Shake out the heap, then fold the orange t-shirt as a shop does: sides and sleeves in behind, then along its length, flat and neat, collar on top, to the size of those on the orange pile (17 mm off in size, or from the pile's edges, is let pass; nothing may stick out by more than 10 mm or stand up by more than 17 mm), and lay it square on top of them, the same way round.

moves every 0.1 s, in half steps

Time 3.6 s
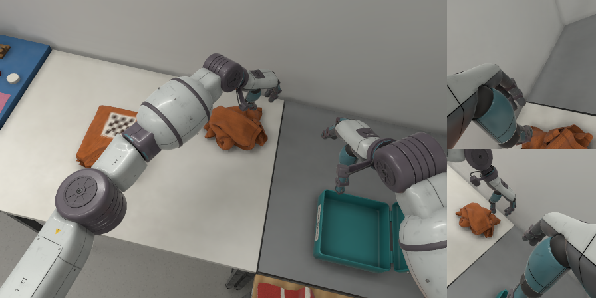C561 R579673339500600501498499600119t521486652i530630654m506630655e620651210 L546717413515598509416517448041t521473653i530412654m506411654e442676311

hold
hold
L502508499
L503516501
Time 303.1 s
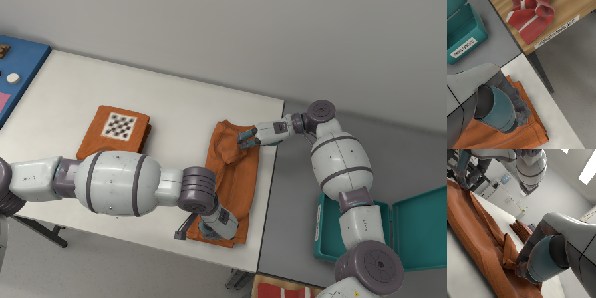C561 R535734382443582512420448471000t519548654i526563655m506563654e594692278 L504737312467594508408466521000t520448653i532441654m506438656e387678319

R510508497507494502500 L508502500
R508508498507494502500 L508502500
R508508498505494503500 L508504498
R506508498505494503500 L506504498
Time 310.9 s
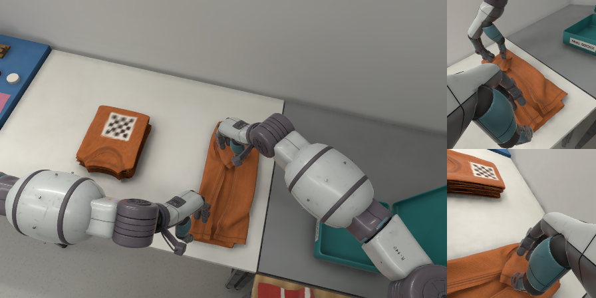C561 R521723371500600497445503584036t521530653i530586655m506586654e606662261 L496723312520596482453493412042t521473653i530411655m506411654e358679313

B500502499
L504500501500498500500 B501504498
R503500501 L504500501 B501505498
L506500500 B501506497
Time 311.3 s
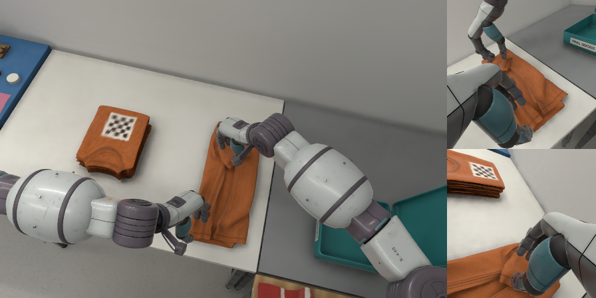C561 R521723371500600497446503584036t521530653i530586655m506586654e605662261 L496723312520596482453493412042t521473653i530411655m506411654e358679314

R504500501498498501500 L506500500 B501506497
R506500500 L508500500500498500500 B501507496
R507500502500498500500 L509500501e511492503 B501509496
R507500502 L511500501500498500500 B502510495
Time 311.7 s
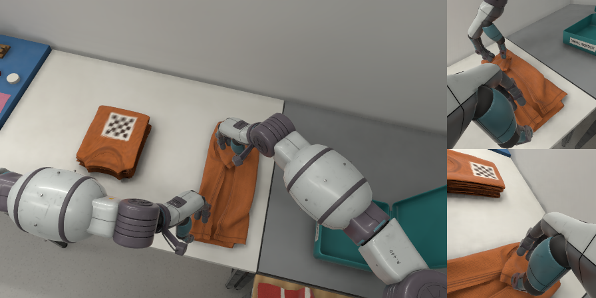C561 R521723371500600496446503584036t521530653i530586655m506586654e603662259 L496723312520596482453493412042t521473653i530411655m506411654e359678316

R505498503500498500500 L510500499 B502511495
R508500504 L510502499500498500500 B502512495
R509502503500498500500 L513500500 B502512494
R509500501500496500500 L515500500500498500500 B502513493
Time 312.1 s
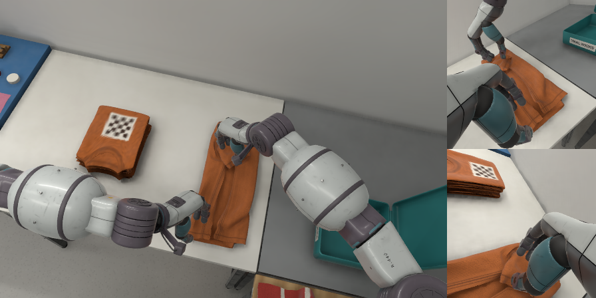C561 R521723371500600496446503584036t521530653i530586655m506586654e599663257 L496723311520596482453493412042t521473653i530411655m506411654e359678319

R509500501 L515500502500496500500 B502514493
R509500503500498500500 L515500502 B502514493
R509500503500498500500 L515500500500498500500 B503515493
R511500503500496500500 L516500499500496500500 B503516493
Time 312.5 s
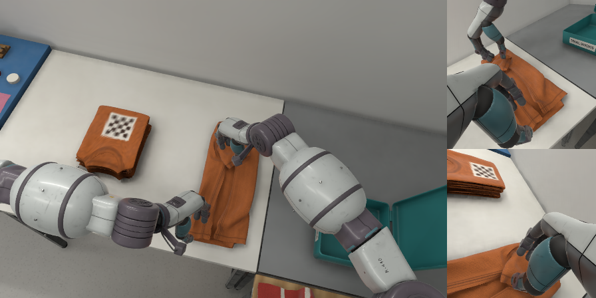C561 R521723371500600496446503584036t521530653i530586655m506586654e595663255 L496723311519596482453493412042t521473653i530411655m506411654e360678323

R511500503 L517500501 B503516493
R509498503499498498500 L517500501500498500500 B502516492
R509498503500496500500 L516500499500496500500 B502516492
R511500503 L516500499e520494502 B503516492
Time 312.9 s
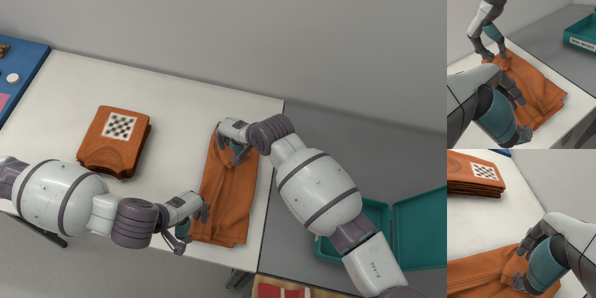C561 R521723370500600496445503584036t521530653i530586655m506586654e590663252 L496723311519596482453493412042t521473653i530411655m506411654e361678327

R512502505500498500500 L517500501502498499500e521492502 B503517492
R512502505 L519500500502496499500e518496503 B503517492
R509500503500496500500e502508499 L517500501e520500502 B503517492
R511498503 L517500501500498500500e517498501 B503517492
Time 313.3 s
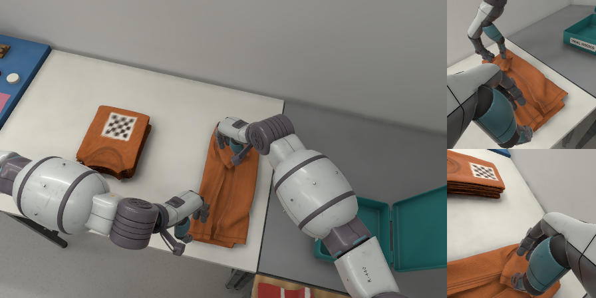C561 R521723371500600496446503584036t521530653i530586655m506586654e585664250 L496723312520596482453493412042t521473653i530411655m506411654e362677330

R511502503500496500500 L518502498500496500500 B502516492
R509500503 L518500498 B502516492
R511502501500498500500 L516500499500498500500 B503516493
R511500503500498500500 L515498502500496500500 B503515493
